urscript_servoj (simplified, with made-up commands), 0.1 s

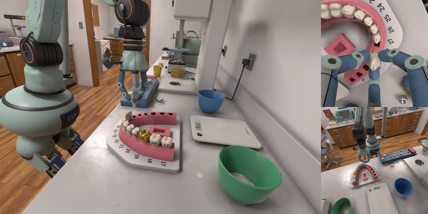R joints 21 13 104 -1 51 -133, 425 -180 120, 3 -8 -100, -39 92 -9, 15, tips 0 -16 146, 14 7 146, -14 7 146. Torso joints 244. Base. Camera 557 -659 326, -8 90 -43, 99 12 7
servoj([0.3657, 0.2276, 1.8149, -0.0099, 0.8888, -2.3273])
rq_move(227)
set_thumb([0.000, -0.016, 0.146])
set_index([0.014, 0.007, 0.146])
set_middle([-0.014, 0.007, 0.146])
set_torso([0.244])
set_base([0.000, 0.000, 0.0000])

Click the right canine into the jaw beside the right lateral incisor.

servoj([0.3518, 0.2402, 1.8119, -0.0427, 0.8884, -2.3253])
rq_move(255)
set_thumb([0.000, -0.006, 0.141])
set_index([0.001, -0.001, 0.139])
set_middle([-0.002, -0.001, 0.140])
